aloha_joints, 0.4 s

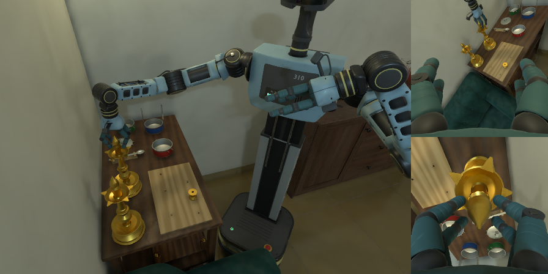R joints 51 55 -27 59 56 -102 44, 510 -535 259, 0 0 -100, 56 -83 0, 38, tips 18 -27 131, 19 27 131, -19 27 131, -19 -27 131. L joints 66 40 -26 117 -79 82 -125, 425 48 571, 19 -83 -53, -91 6 -42, 112, tips 19 66 131, 19 -66 131, -19 -66 131, -19 66 131. Torso joints 812. Base. Camera 980 155 867, -69 -40 -60, -52 86 2
[1.148, 0.691, -0.461, 2.042, -1.385, 1.435, -2.186, 1.00, 0.019, 0.066, 0.131, 0.019, -0.066, 0.131, -0.019, -0.066, 0.131, -0.019, 0.066, 0.131, 0.890, 0.954, -0.471, 1.031, 0.977, -1.778, 0.776, 0.34, 0.018, -0.027, 0.131, 0.019, 0.027, 0.131, -0.019, 0.027, 0.131, -0.019, -0.027, 0.131, 0.812, 0.000, 0.000, 0.000]

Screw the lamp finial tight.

[1.148, 0.691, -0.461, 2.043, -1.385, 1.435, -2.186, 1.00, 0.019, 0.066, 0.131, 0.019, -0.066, 0.131, -0.019, -0.066, 0.131, -0.019, 0.066, 0.131, 1.029, 0.919, -0.606, 0.874, 0.988, -1.726, -0.338, 0.34, 0.018, -0.027, 0.131, 0.019, 0.027, 0.131, -0.019, 0.027, 0.131, -0.019, -0.027, 0.131, 0.812, 0.000, 0.000, 0.000]
